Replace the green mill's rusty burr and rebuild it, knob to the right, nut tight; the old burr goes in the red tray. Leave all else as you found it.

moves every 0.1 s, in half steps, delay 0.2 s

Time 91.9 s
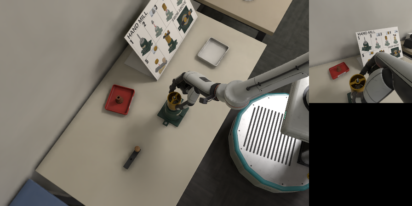C569 R511790367445581481467500594034t522526677i522598678m509564589r486561579l469560572e646683365

R497504501
R499496497
R501494496
R502494497
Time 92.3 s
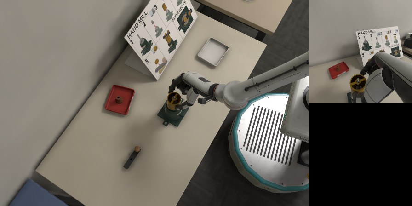C569 R511791367445581481468500595034t520526676i521598678m509564589r486561579l469560572e645683365

R504494501
hold
hold
hold
R503504499
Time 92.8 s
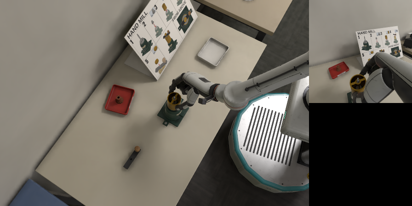C569 R511791367445581481468500595034t520526676i521598678m509564589r486561579l469560572e645683365

R503512499
R503516499
R503512499
R503506499
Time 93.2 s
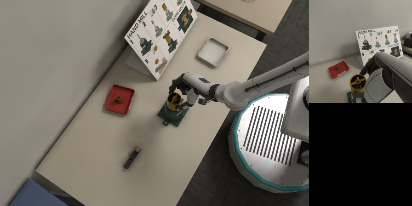C569 R511793367445581481468500595033t520526676i521598678m509564589r486561579l469560572e644683365

R503500499
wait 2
Rt502511499i502488498
Rt499500500i500499500
Rt500499500i500501500
Rt500498500i500501500
Rt500498500i500501500
